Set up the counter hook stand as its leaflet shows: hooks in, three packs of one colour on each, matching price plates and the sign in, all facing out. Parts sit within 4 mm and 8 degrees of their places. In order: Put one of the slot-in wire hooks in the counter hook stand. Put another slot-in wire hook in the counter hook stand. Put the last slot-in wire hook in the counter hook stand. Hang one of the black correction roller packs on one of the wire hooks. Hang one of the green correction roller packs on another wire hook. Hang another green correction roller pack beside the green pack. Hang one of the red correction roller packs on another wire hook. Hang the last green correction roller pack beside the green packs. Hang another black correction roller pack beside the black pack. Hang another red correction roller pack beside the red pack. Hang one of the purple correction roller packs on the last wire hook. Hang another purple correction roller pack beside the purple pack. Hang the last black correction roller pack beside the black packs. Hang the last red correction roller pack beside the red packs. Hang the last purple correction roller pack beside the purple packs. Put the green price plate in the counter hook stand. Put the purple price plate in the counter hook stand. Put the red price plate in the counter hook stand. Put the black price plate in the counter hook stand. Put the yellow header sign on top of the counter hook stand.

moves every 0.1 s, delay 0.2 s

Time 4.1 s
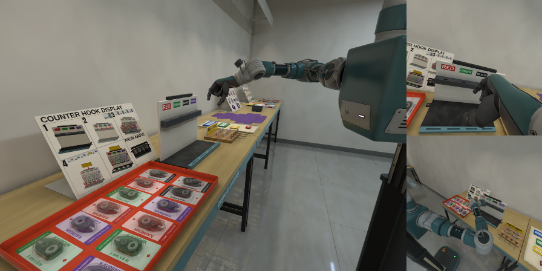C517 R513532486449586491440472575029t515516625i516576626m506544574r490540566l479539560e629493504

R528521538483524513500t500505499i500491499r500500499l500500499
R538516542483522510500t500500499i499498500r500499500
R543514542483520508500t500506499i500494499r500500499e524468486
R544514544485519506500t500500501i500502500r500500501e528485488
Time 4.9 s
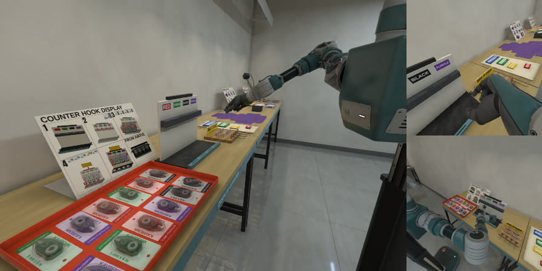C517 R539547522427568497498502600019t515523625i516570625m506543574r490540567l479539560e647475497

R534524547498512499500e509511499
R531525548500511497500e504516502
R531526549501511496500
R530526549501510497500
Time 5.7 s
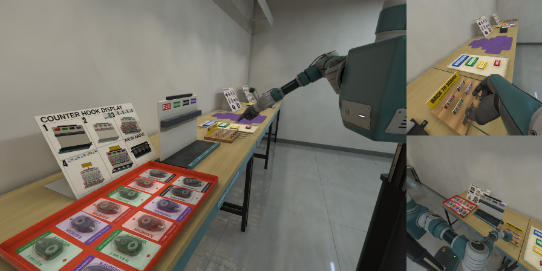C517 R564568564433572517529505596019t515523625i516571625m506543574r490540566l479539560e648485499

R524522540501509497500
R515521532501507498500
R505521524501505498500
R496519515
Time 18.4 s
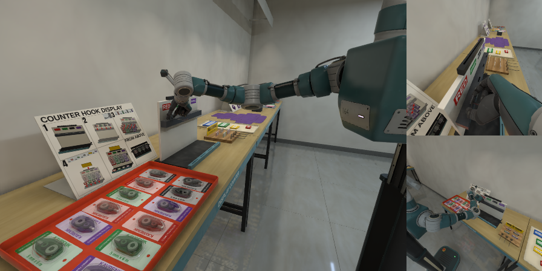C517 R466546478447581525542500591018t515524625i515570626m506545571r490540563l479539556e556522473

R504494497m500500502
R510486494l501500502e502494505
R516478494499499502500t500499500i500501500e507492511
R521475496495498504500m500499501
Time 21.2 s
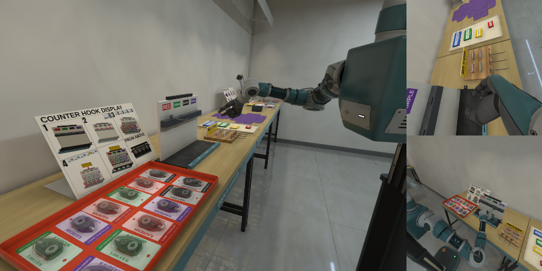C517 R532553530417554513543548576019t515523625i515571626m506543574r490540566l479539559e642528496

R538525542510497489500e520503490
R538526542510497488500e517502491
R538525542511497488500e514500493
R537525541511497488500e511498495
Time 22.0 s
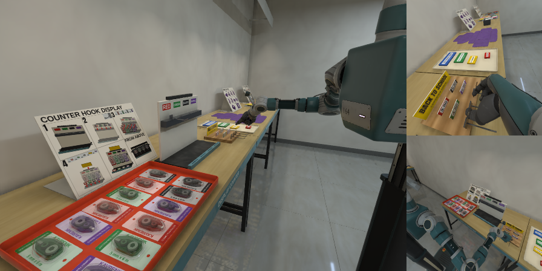C517 R563575566435572524544510589019t515523625i515571626m506543574r490540566l479539559e655529490

R505520520504499496500
R496517513502500498500
R493513506
R494506502
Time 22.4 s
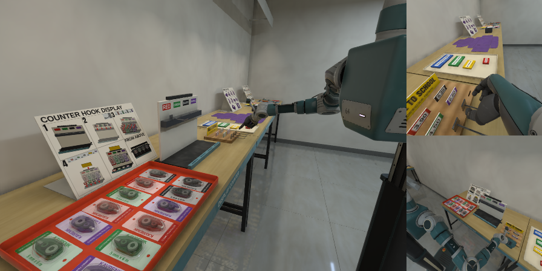C517 R566583575440575527542501591019t515523625i515571626m506543574r490540566l479539559e651529492

hold
hold
hold
hold
hold
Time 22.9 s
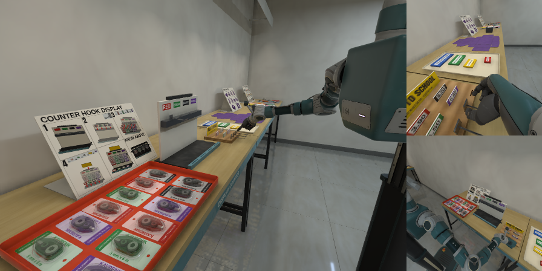C517 R565585576440575527542501591019t515523625i515571626m506543574r490540566l479539559e649530492

hold
R496505500
R491510502501499500500
R488512504
R490510504500499500500
R494505501e491500504
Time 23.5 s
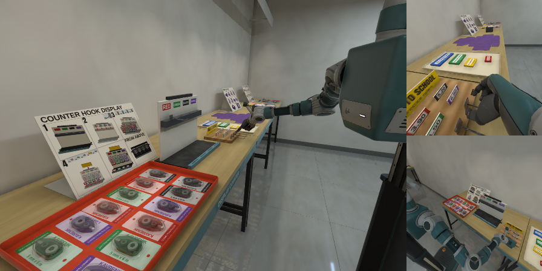C517 R562588577440575527541500591019t515523625i515571626m506543574r490540566l479539559e645532493

Re496498503
hold
R501499499
Rt500504500i500497500
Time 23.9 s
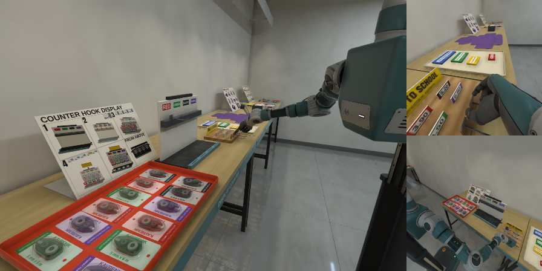C517 R560590578440575527541500591019t515523625i515571626m506543574r490540566l479539559e643532494

Rt500506500i500494500
hold
Rt500505500i500494500
Rt500505500i500494500
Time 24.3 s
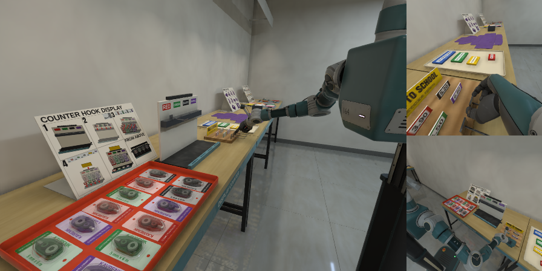C517 R560590578440575527541500591012t515528625i516566626m506543574r490540566l479539559e643532494

Rt500503499i500496499
Rt501510497i501490497m500500498r500500498l500500499
Rt501517494i502484494m500500497r500500497l500500497
Rt502519494i503482494m500500497
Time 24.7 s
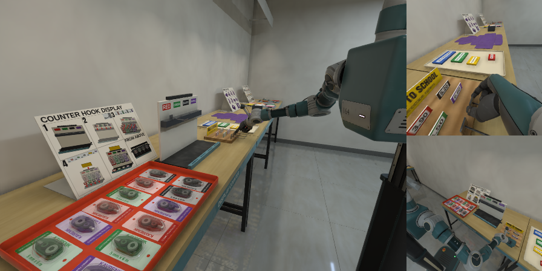C517 R560590578440575527541500591010t515529625i515564626m506543573r490540566l479539559e643532494

Rt501519494i503481494m500500497r500500497l501501497
Rm500500497r500500497
Rt502519494m500500497l501501498
Rm500500497r500500497l500500498
hold
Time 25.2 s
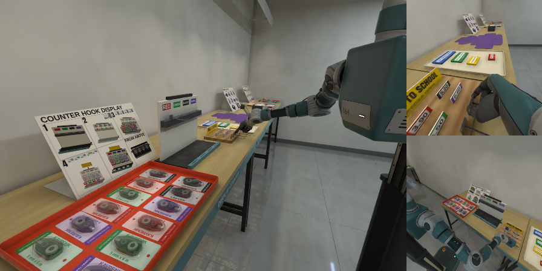C517 R560590578440575527541500591009t515530624i515563626m506544568r490540561l479540555e643532494

Rm500500497r500501497l500500498
hold
R501498498m500500497l500501498
Rm500501498r500501499
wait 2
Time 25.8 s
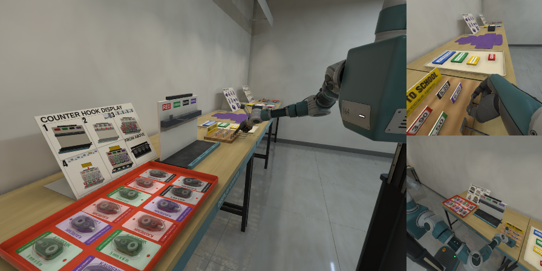C517 R560590578440575527541500591009t515530624i515563626m507544564r490541557l479540552e643532494

R501489497i503481493m500501499r499501499l500501500
R501479497
R500470496e506485504
R497469493500501500500e505485504
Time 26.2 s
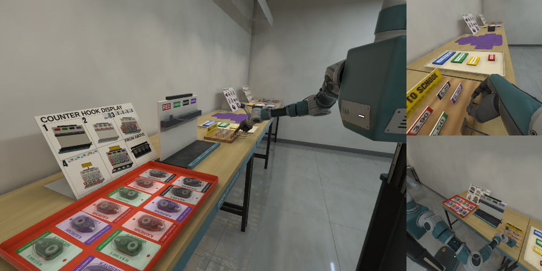C517 R560587578440575527541500591010t515530624i515563626m507545563r490542556l478542551e644530494

R488470486500502500500e500488505
R478474478499503499500
R466476469498504499500
R458476462498505499500
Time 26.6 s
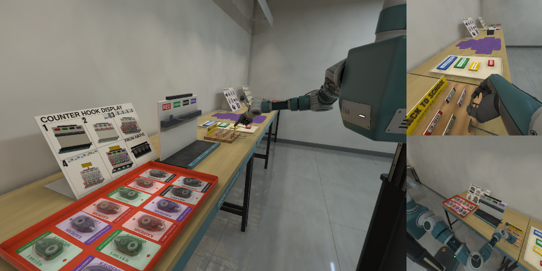C517 R556575573441576528543501590010t515530624i515563626m507545562r490542556l478542551e645525496

R458478462498505499500e471480515
R463480466497504499500
R467481469497503499500e472495508
R467480468496502499500e470517501
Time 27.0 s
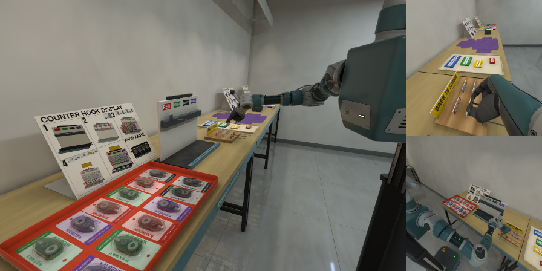C517 R540567558444577530550502587010t515530624i515563625m507545562r490542556l478542551e634519501

R464480466495501499500
R459477463494500499500
R456475460493499499500
R453473458493499500500
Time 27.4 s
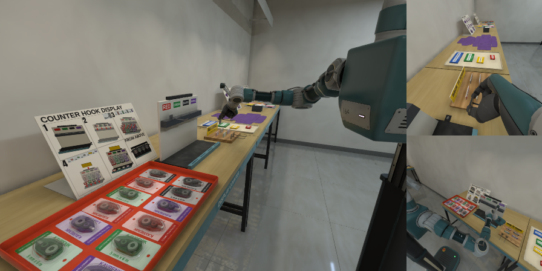C517 R526559544446580526552507585010t515530624i515563626m507545562r490542556l478542551e620527500

R453472458494498500500
R453473458495497500500
R453474459497497501500
R453475458499496501500
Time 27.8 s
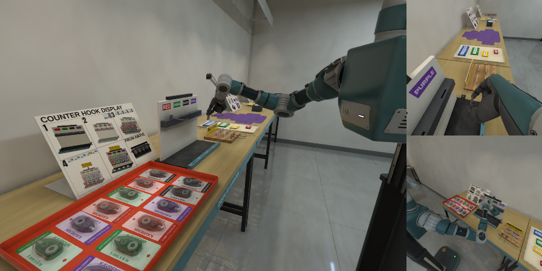C517 R506548526447583518550513586010t515530624i515563625m507545562r490542556l478542551e597534494

R453475458501496501500e450494482
R455477461502496502500e455491482
R460479465503496502500
R468486471503497502500
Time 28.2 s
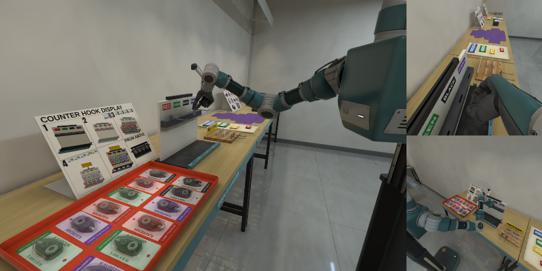C517 R487538509445582515545514588010t515530624i515563625m507545562r490542556l478542551e577532486

R476492478502498502500
R484502487
R492509494501499501500
R497511498
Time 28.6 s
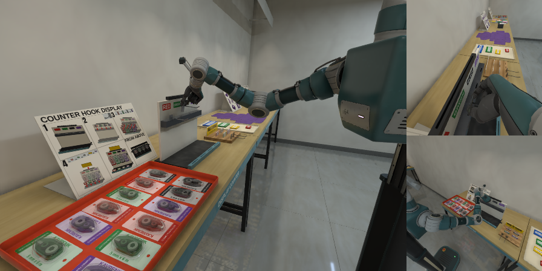C517 R476534500443580516542512590010t515530624i515563625m507545562r490542556l478542551e567530480

hold
hold
hold
hold
